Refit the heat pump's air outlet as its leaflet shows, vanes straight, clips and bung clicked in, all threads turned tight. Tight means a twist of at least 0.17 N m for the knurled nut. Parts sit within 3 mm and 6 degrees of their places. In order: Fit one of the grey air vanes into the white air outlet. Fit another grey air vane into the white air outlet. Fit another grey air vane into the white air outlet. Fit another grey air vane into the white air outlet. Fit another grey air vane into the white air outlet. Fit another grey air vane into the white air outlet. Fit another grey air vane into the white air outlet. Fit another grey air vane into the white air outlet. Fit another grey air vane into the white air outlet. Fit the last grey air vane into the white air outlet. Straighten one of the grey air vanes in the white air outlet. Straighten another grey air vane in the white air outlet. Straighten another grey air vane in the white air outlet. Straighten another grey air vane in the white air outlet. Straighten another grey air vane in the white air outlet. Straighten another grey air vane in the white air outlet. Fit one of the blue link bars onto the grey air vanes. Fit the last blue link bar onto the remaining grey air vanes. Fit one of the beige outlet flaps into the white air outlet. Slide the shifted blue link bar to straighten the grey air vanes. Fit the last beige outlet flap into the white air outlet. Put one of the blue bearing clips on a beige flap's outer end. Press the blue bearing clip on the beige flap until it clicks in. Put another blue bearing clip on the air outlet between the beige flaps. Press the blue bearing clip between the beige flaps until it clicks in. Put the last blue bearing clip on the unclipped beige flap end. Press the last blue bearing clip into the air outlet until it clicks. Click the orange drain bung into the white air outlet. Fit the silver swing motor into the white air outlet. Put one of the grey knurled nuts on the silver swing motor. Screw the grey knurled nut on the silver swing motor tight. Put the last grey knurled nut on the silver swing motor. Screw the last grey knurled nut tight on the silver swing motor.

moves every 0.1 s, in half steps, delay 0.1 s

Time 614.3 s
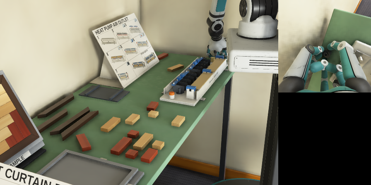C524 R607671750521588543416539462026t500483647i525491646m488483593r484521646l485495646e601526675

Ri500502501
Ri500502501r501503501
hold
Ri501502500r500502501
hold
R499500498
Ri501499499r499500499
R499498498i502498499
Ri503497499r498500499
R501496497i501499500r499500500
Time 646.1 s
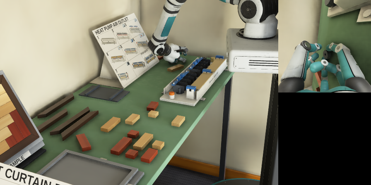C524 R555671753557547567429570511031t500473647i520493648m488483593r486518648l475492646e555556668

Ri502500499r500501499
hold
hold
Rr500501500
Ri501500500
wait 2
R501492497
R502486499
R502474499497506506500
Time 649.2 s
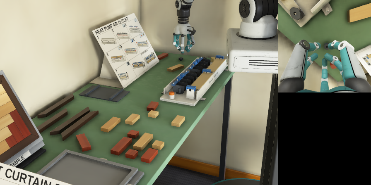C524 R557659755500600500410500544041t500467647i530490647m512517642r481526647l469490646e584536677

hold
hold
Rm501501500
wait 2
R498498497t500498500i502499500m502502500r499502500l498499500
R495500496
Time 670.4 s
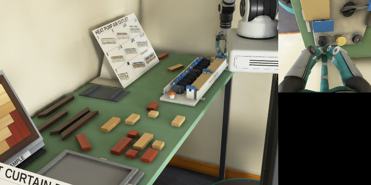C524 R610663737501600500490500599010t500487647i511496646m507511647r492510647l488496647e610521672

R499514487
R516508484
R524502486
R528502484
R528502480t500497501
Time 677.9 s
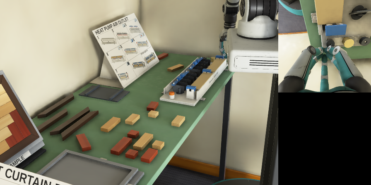C524 R613662735500600500489500599010t500487647i511496647m507511647r492510647l488496647e611520672

hold
hold
hold
R484506504
R469514510
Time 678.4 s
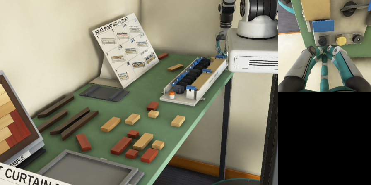C524 R611662737500600500489500599010t500487647i512496647m507511647r492510647l488496647e611521672

R478518501
R499514487
R516508484
R523502487
R528502484
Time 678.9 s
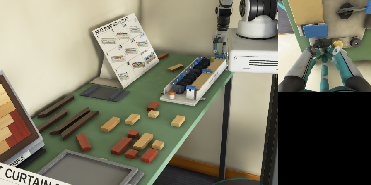C524 R608666737500600501489500599008t500490646i512497647m507511647r492510647l488496647e609523674

R528502480t500497501
R522500474t500496502
R517498470
R513500465t500499500i499496500
R508502461t500501499
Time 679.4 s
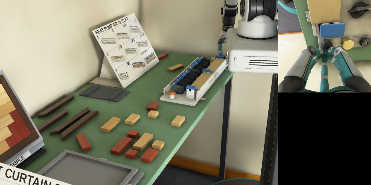C524 R615666732500600501490499599011t500487647i510503645m506514648r492510647l488496647e613520672

R508496470t500501500i503493503
R510488485i504493503
R504482511t500501500i502497501
R493480532i501500500
R476488543
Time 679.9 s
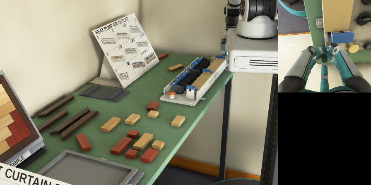C524 R616663730500600500489500599010t500487647i511496646m507511647r492510647l488496647e613518670

R463496541
R458506531
R462512519
R479516500
R499514487
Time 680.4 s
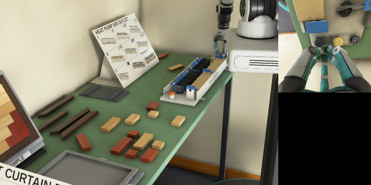C524 R607665738501600500489500599010t500487647i512496646m507511647r492510647l488496647e609523674

R515508482
R524502486
R528502484
R528502480t500496501
R522500474
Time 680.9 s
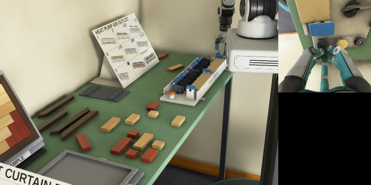C524 R611666736500600501490499599007t500491645i512497646m507511647r492510647l488497647e611522673

R517498470t500497501
R513500465t500500501i499496500
R509502463t500501500i500495502
R507496471i502493503
R508488486i504493504
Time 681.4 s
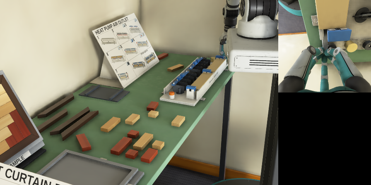C524 R615666730500600501490499599011t500487647i508500644m507513648r492510647l488496647e613519671

R504482511i502498501
R494480531i501500500
R477486540
R462496539
R458508531
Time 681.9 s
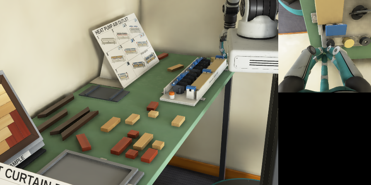C524 R613662735500600500490500599010t500487647i511496646m507511647r492510647l488496647e611520672

R463512521
R479516500
R499514487
R515508485
R523502487
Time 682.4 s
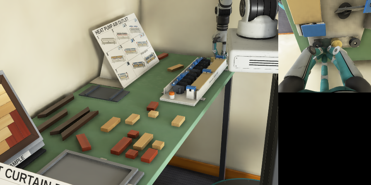C524 R607666737501600500490500599009t500488646i512497646m507511647r492510647l488496647e609523674

R528502484t500498501
R528502480
R524500473t500496502
R517498470
R513500465t500499500i499496500
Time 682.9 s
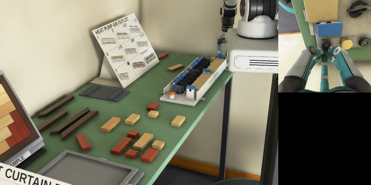C524 R613666734500600501490499599010t500488646i513501646m507512647r492510647l488496647e612522673

R508500461t500501500
R510496465i500490502m501495498
R511488475i501487503m500495498
R504484507i502493503m500496499
R493482532i500498501m500498500
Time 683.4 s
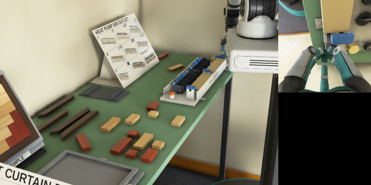C524 R617664728500600501490500599010t500488647i512497646m507512647r492510647l488496647e614518670

R476488543
R465494540
R474498524
hold
hold
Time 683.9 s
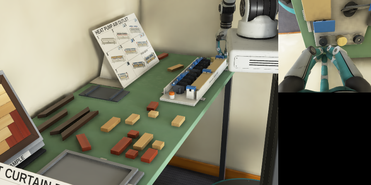C524 R611663737501600500490500599009t500488647i512496647m507510647r492510647l488496647e611521672

hold
hold
R483506507
R469514510
R479518500
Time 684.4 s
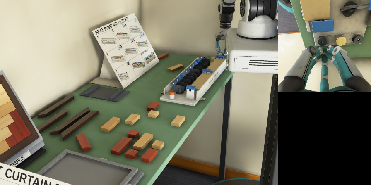C524 R609664738500600500489500599009t500488647i512496647m507510647r492510647l488496647e609523673

R499514487
R515506485
R523502487
R528502484t500497501i500499500
R528502480
